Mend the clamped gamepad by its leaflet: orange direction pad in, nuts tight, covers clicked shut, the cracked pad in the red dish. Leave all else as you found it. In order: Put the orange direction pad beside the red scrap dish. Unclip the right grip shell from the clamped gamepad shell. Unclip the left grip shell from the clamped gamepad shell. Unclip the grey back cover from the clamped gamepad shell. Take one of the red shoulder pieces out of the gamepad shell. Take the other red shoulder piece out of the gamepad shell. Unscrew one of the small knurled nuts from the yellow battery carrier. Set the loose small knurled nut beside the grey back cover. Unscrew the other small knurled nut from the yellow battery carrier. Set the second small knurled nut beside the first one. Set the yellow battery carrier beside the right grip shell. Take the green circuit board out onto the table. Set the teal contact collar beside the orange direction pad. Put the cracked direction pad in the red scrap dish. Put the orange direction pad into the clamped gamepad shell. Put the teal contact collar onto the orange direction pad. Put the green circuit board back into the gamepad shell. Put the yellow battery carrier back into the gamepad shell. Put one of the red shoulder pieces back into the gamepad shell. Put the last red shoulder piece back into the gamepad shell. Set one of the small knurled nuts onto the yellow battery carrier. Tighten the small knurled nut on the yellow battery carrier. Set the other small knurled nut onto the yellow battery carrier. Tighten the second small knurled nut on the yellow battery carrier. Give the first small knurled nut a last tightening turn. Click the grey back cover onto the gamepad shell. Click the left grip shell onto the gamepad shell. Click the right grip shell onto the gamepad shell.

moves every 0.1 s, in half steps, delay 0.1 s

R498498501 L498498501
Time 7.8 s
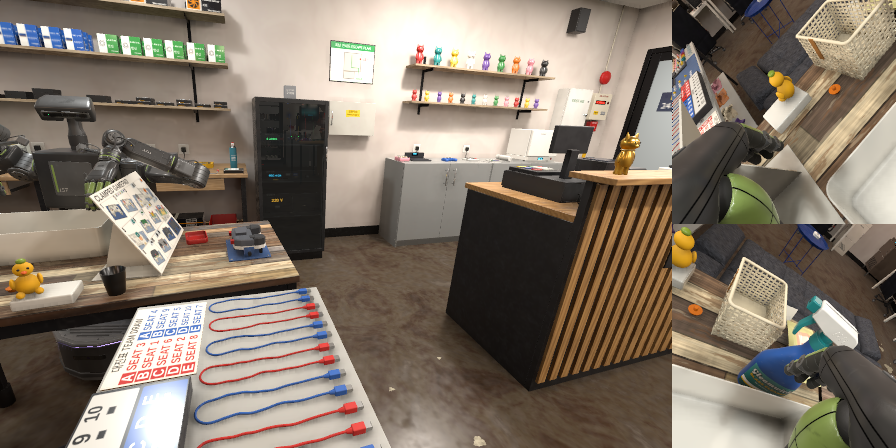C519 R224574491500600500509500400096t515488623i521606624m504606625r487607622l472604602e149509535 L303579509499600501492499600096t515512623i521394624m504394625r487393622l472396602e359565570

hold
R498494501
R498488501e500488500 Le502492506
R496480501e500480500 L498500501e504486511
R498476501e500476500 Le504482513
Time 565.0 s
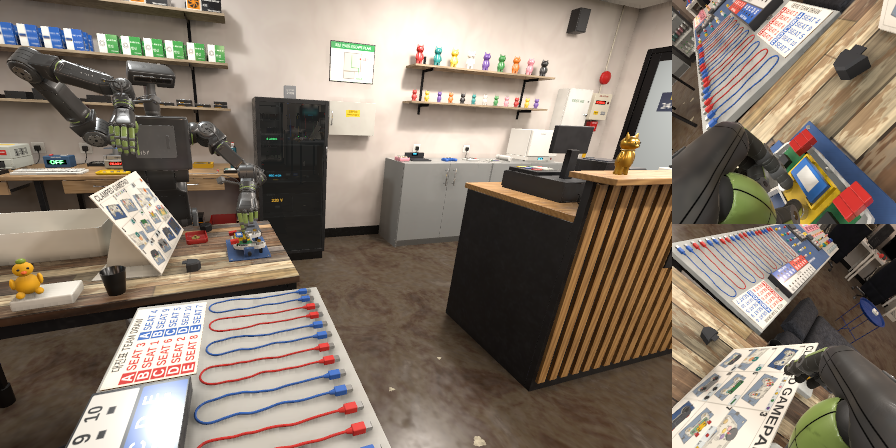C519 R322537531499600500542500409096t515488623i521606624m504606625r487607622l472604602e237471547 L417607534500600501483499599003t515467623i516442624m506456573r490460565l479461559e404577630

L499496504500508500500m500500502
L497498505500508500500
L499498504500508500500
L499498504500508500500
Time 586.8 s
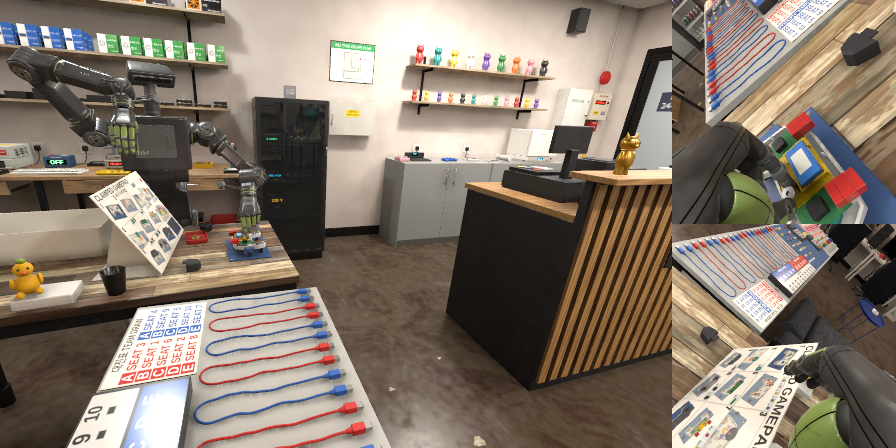C519 R322537531499600500542500409096t515488623i521606624m504606625r487607622l472604602e237471547 L418612537499600501471499596000t510463622i517442624m507456564r490458557l479459552e405577634

L499496503500468500500
L501496502502466499500t514462478m500499499
L501496502502466499500
L501496502502468499500t517463478i507535478r500499499
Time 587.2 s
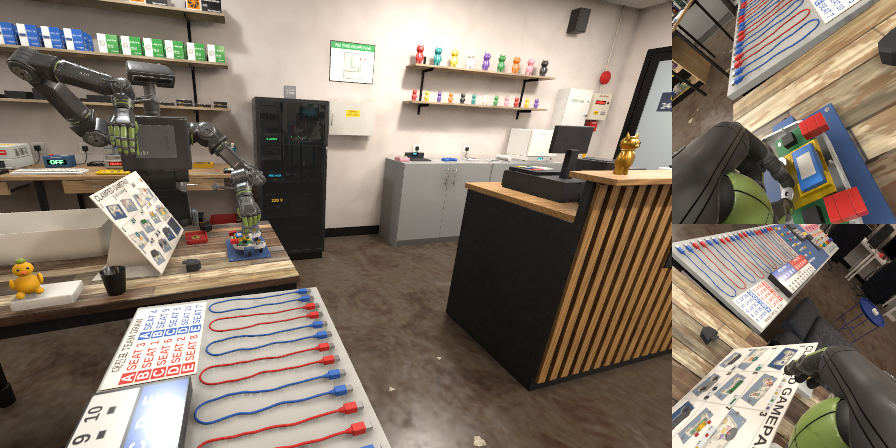C519 R322537531499600500542501409096t515488623i521606624m504606625r487607622l472604602e237471547 L418612537499600501448499586000t507462622i517443624m507455563r490458556l478458551e402579632

L499494504501476497500t509479492i502519491
L499494504501488497500t501500500i500499500r500501500
Lt499502500i498498500r500501500
Li494497500
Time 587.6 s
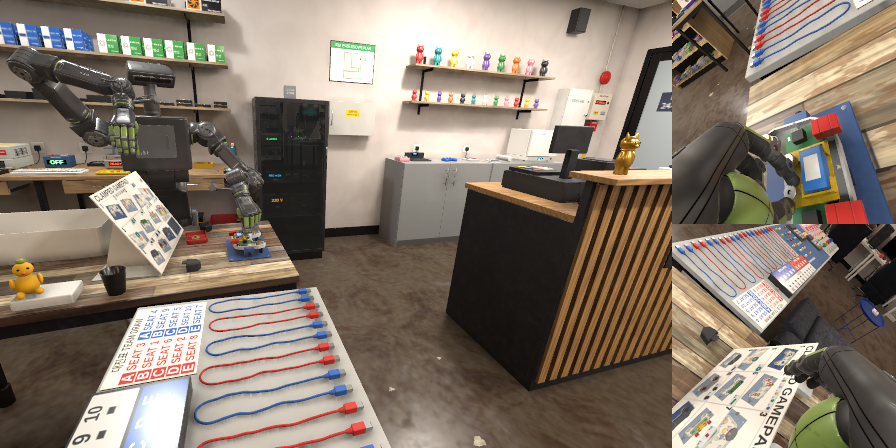C519 R322537531499600500542500409096t515488623i521606624m504606625r487607622l472604602e237471547 L418612537500600502436499577000t509463622i522442624m507455563r490458556l478458551e400581630

L501498502500522500500t499502500
L506500504501562502500
L506500504501590502500t500501500
L498498501500598500500
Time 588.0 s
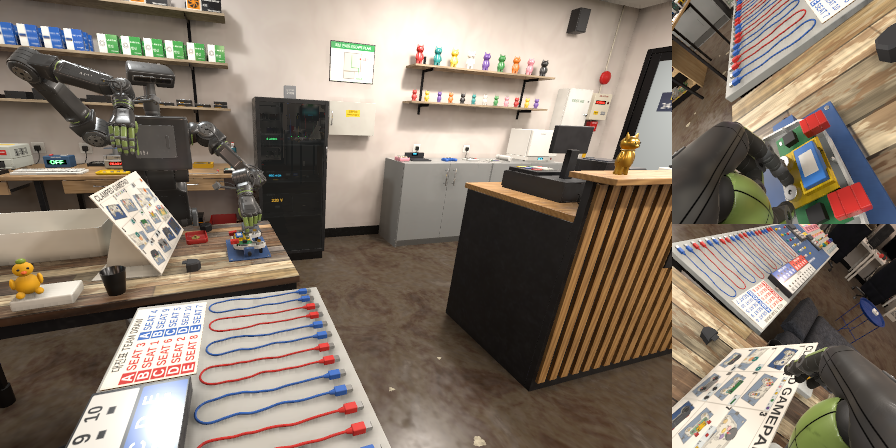C519 R322537531499600500542500409096t515488623i521606624m504606625r487607622l472604602e237471547 L419612538500600502461498592003t507465622i518439624m507455563r490458556l478458551e403579632

L491498499498576501500t508499501i498499500m500501511r500502510l501503508
L493498498498538501500t509485496i500513495m500501509r500501508l501503507
Lt510470487i504528487m500500505r500500504l501501503
Lt509459476i508537477m500500497r500499497l500499498
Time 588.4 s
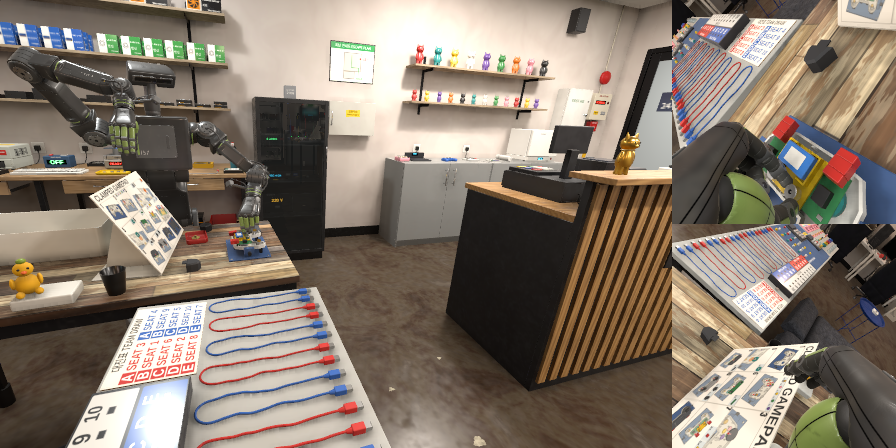C519 R322537531499600500542500409096t515488623i521606624m504606625r487607622l472604602e237471547 L419612537500600501504499600000t512464623i516441623m507457571r490460564l479461558e407573633

L494496500498494501500t509461477i508535478r500500497l501499497
L492496501501480502500i508536477m500500497r500500497l500499498
L492500509503470501500t509479487i507532480m500500497r500499497l500499498
L493504511502468499500t510482489i506526484m500500497l500500498
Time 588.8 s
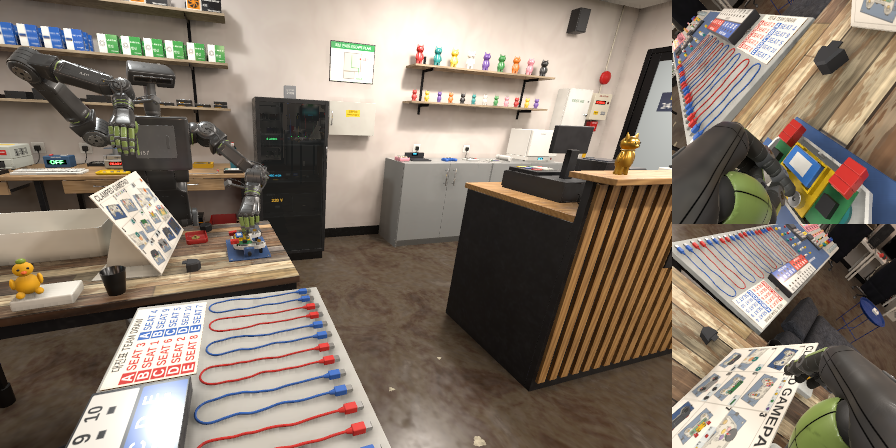C519 R322537531499600500542501409096t515488623i521606624m504606625r487607622l472604602e237471547 L419611535500600500495500600000t510444614i518451620m507455567r490459560l479460554e407574633

L493504511502468499500t510481488i505527483m500500497r500499497l500499498
L493506511503466501500t507507506i499498502m500502507r500501507l501502506
L493506511503470501500t506515509i498490504r500501508
L495506510503482501500t507501503i500504499m500502505r500501506l500501505
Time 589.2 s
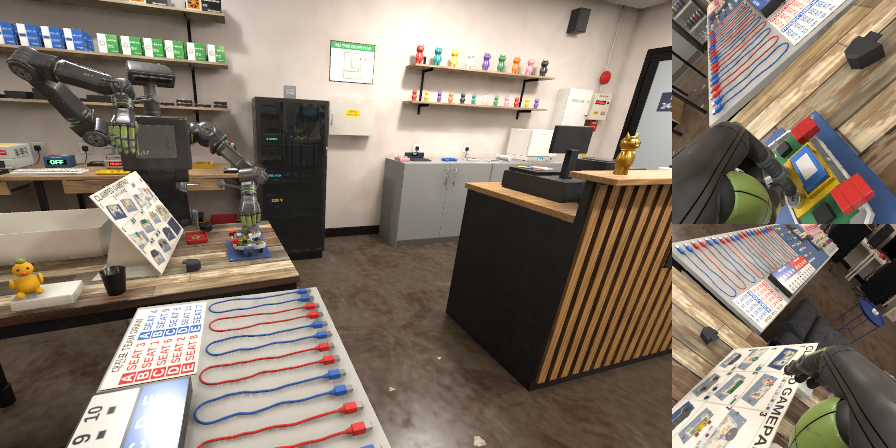C519 R322537531499600500542500409096t515488623i521606624m504606625r487607622l472604602e237471547 L418611536500600500471500596000t509448618i518449622m507456569r490459561l479460556e405576634

Lt509488495i503516492m500500498r500499498l500499498
L497510505t509493497i502513494r500500497l501500497
L500498500500500500500t508497499i502509496m500500497r500500497l501499497
Lm500500497r500500497l501499498
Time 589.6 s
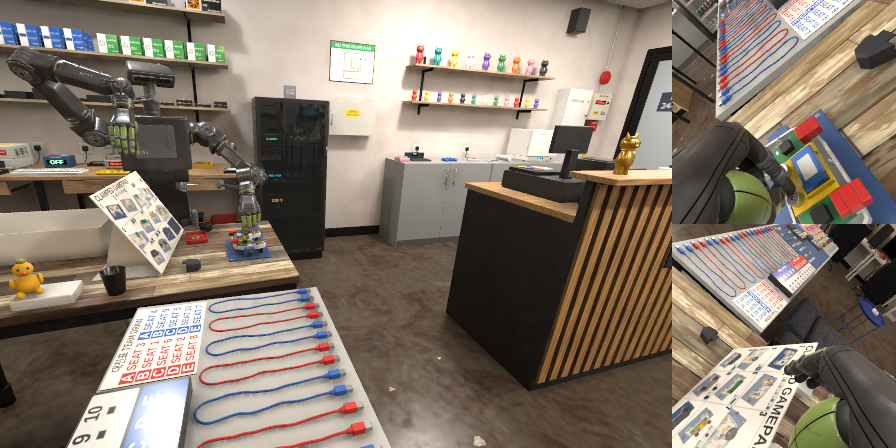C519 R322537531499600500542501409096t515488623i521606624m504606625r487607622l472604602e237471547 L418611536500600500466500594000t508447618i517449622m507456570r490459562l479461556e405577633

Ll500500498
Lm500500497r500500497l500500498
Lm500500497r500499497l500500498
L497498503t506519506i498491503m500500504r500501507l500501506
